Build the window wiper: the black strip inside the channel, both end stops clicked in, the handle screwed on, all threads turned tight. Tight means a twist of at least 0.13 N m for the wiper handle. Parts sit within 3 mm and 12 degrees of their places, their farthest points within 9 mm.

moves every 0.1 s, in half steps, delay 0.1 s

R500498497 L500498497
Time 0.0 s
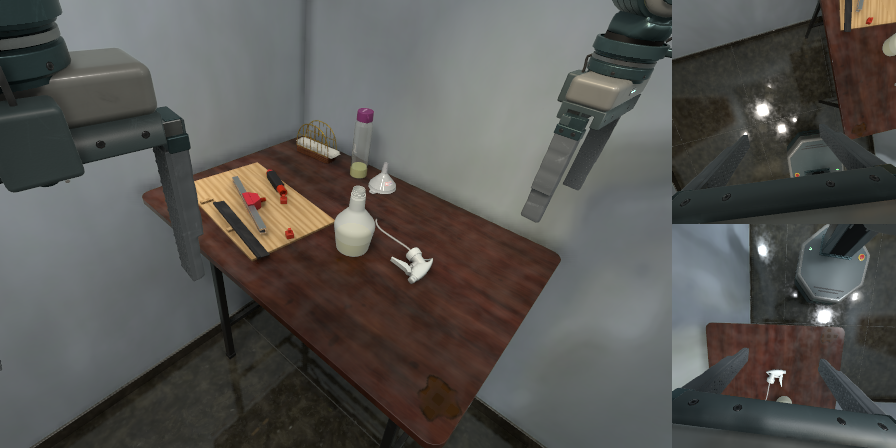C537 R585571360500600500425500433128e667518343 L462562294500600500575500566128e485512214

L497508500504502502500
L491522502508504504500e475520487
L481550508515508509500e457532468
L467580513522512516500e445540449
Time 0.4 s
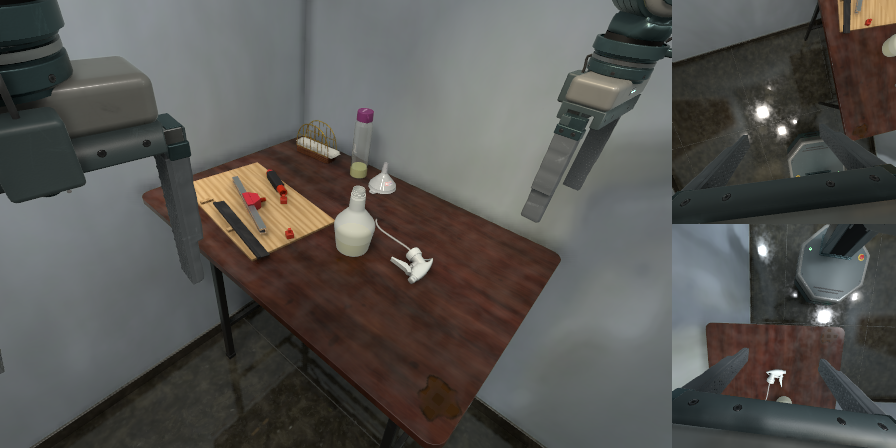C537 R585571360500600500425500433128e667518343 L461564294499600502576500565128e484513212

L455604520530516519500e441544434
L450616524536518523460e441548427
L448624525538520526460e442554429
L448626525538520529460e436572434
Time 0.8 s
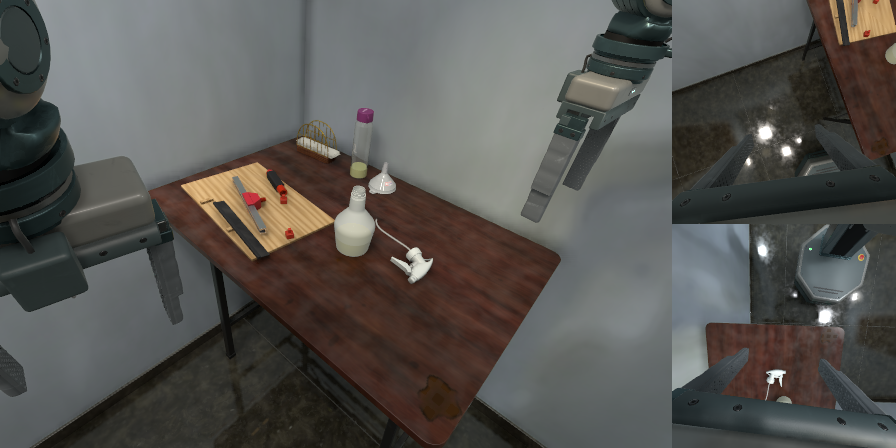C537 R585571360500600500425500433128e667519343 L454580298488598518581499559098e475519203

L452626530536520527464e433586440
L456624534540518525500
L464622545542516518500
L473618556544516511500
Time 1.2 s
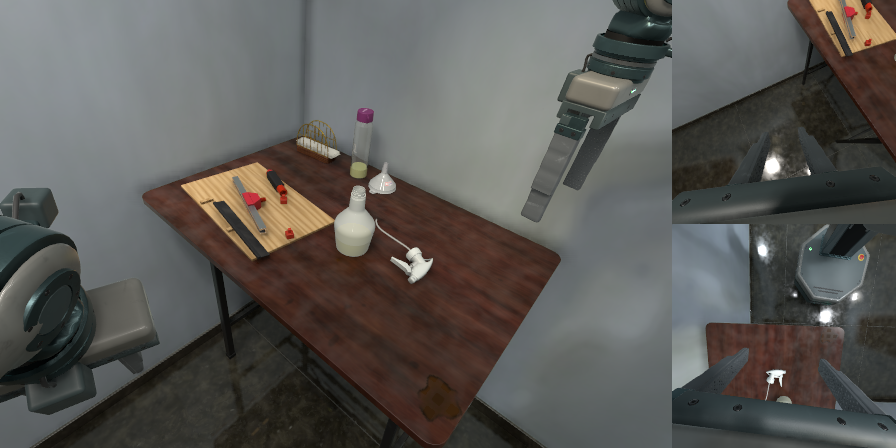C537 R585571360500600500425500433128e667518343 L446601303477589539587500550052e465531192

L480616569546514504500e455598492
L485614575548514500500e458606502
L487614578549514498500e462614509
L487614578550514496500e464630515
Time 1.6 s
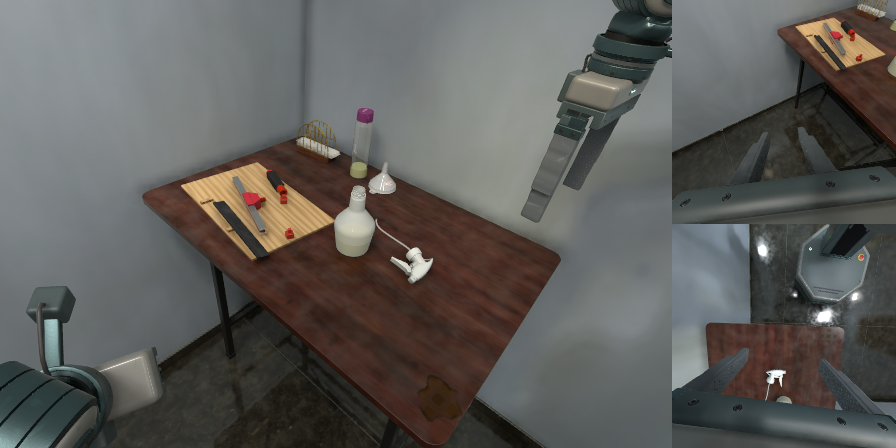C537 R585571360500600500425500433128e667518343 L442620314479575562590491542052e458546189

L494604571549512495500e466648509
L508588559548510493500
L534558537545504490500
L563522512545498486500
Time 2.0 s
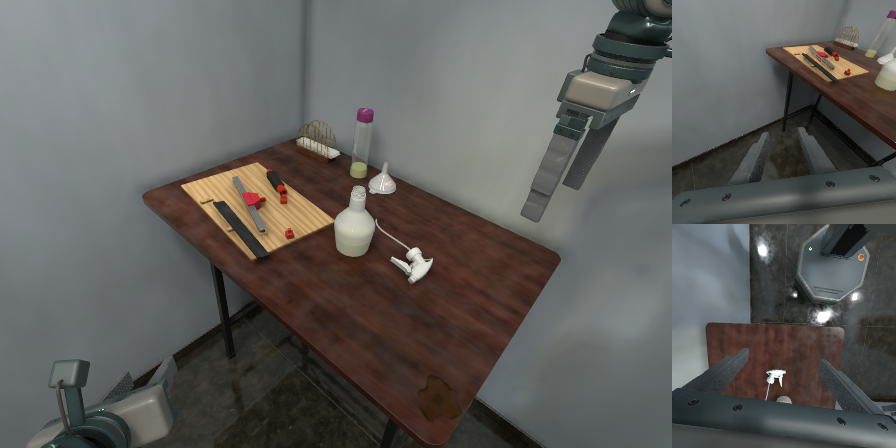C537 R584571360500600500425500433128e667518343 L442637326486557581593479531052e452568191

L587486488544492481500
L605458472543488477500
L613444463543488474500
L619438461543488471500e524628446
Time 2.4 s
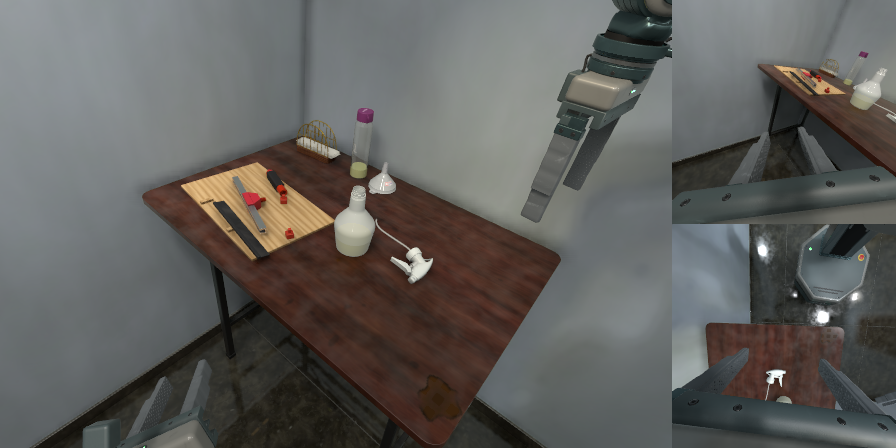C537 R585571359500600500425500433128e667518343 L457636325488539591588462528052e451595181

L621438459542490470500
L623436460542492470500
L623438460542494470500
L621440459541496471500e544616491
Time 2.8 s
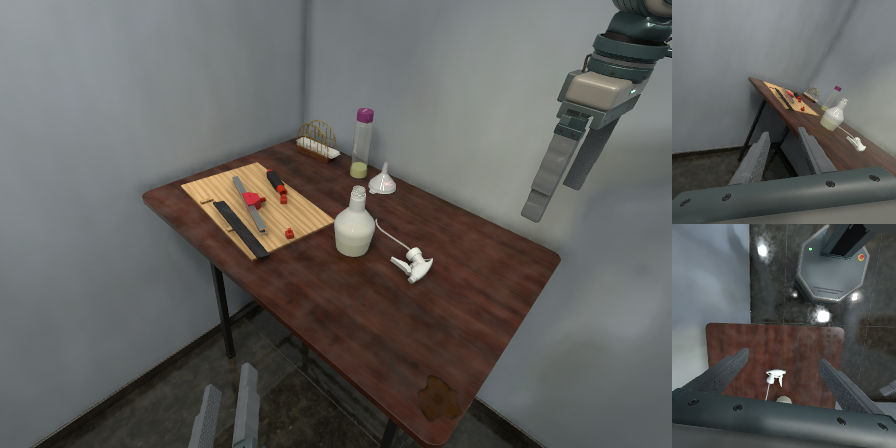C537 R585571360500600500425500433128e667518343 L476626318488519597579442521052e455614173

L604448465535496473500e540602496
L582458472527498479500e536580505
L554472481519498485500e526556505
hold
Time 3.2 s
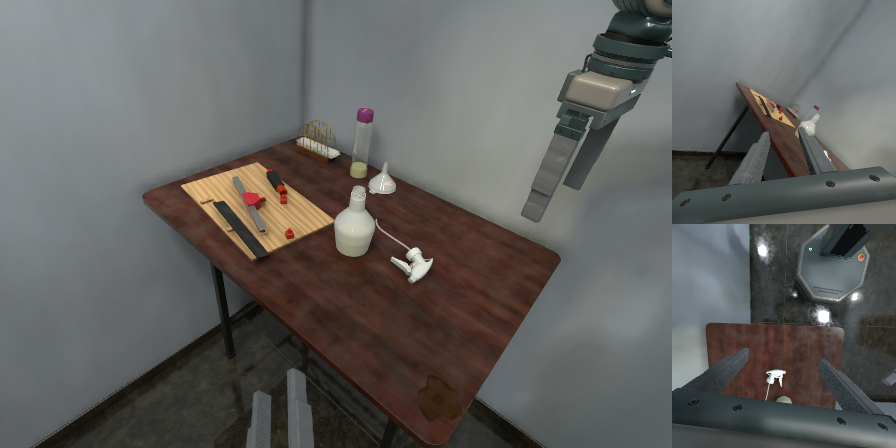C537 R585571360500600500425500433128e667518343 L493619313487503599570429511052e461630172

hold
hold
hold
hold
hold
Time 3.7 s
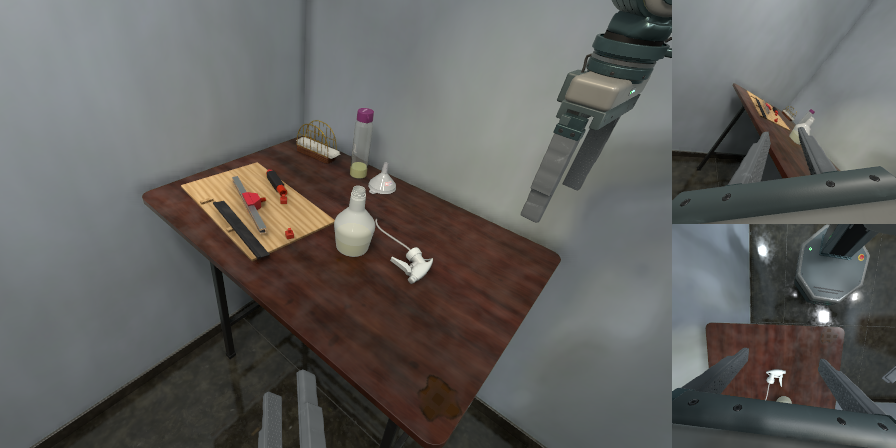C537 R585571360500600500425500433128e667518343 L495617312487500599568427509052e463634172

L502498499
L504498499
hold
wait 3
B503505499
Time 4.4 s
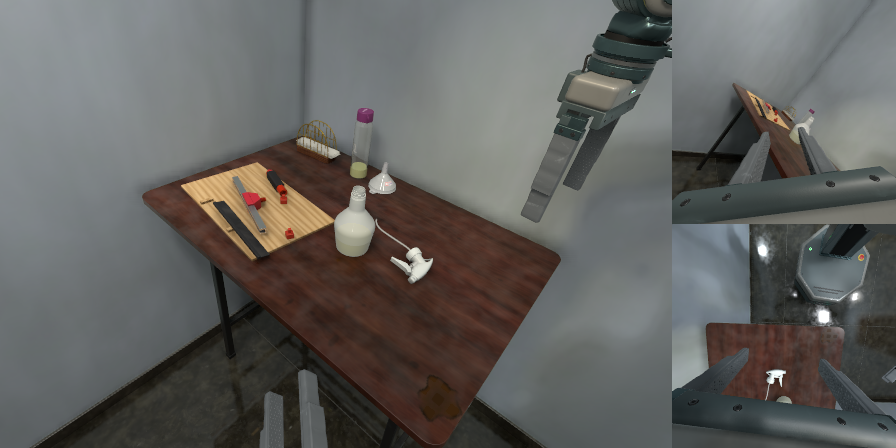C537 R585571360500600500425500433128e667518343 L495617312487500599568427509052e463634173

B508514498
B515525496
B520535494
B525543493
